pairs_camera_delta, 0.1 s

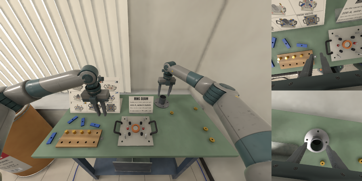R 249 36 811, 0 81 59, 100 0 0, 76. L -203 140 549, 0 81 59, 100 -1 0, 25. Base. Head 0 35. Camera 757, 0 -81 -58

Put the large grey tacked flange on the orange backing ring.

R: position x=+0 y=+0 z=+1 rotation rx=+0.0 ry=+0.0 rz=+0.1 | L: position x=-71 y=+7 z=-10 rotation rx=-0.2 ry=-0.2 rz=+0.3 | base forward=+0 left=+0 turn_left=+0.0
